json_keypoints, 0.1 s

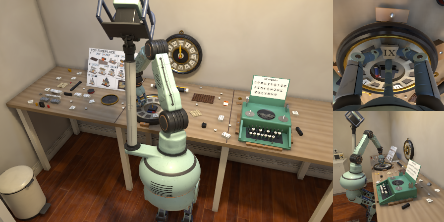R 321 335 826, 1 -4 -100, 89 -45 3, 28, tips 0 -24 148, 23 15 147, -13 8 144. Base. Camera -1026 -259 1858, 77 23 -60, 27 -96 -2
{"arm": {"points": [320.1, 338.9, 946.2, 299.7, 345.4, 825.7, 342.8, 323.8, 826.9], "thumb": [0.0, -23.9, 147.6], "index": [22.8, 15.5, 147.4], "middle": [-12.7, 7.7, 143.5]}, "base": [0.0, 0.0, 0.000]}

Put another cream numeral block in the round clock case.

{"arm": {"points": [321.5, 329.2, 944.0, 307.8, 341.2, 824.2, 337.2, 325.3, 823.9], "thumb": [0.0, -16.3, 144.6], "index": [16.8, 5.5, 144.4], "middle": [-14.2, 8.2, 144.5]}}
